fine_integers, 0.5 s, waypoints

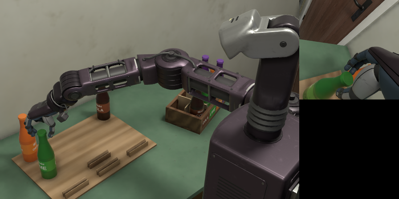R 647 97 175, 8 -1 -100, 82 57 6, 35, tips 13 15 104, 20 63 105, 5 63 105, -8 34 55, -18 33 50. Base. Camera -159 553 915, 54 -62 -58, -75 -66 1
64675,9707,17476,14308,27144,488,3524,1261,1542,10448,1977,6340,10528,544,6312,10495,-800,3394,5515,-1764,3256,4990,0,0,0

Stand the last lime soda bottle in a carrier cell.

64633,9648,17232,14295,27116,528,2597,1261,2042,10448,1977,5840,10528,544,5912,10495,-803,3403,5475,-1744,3249,4974,-2,-6,0
